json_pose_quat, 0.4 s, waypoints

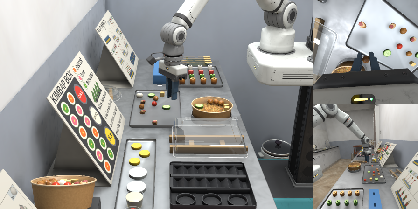R 530 425 98, 1 1 -100, 57 -82 0, 20. Base. Camera 558 1808 664, 2 -92 -40, -100 -2 0
{"arm": {"position": [0.530, 0.425, 0.098], "rotation": [0.001, -0.954, -0.300, -0.007], "gripper": 0.020}, "base": [0.000, 0.000, 0.000]}

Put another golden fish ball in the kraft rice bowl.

{"arm": {"position": [0.434, 0.394, 0.096], "rotation": [-0.002, -0.856, -0.517, -0.004], "gripper": 0.018}}
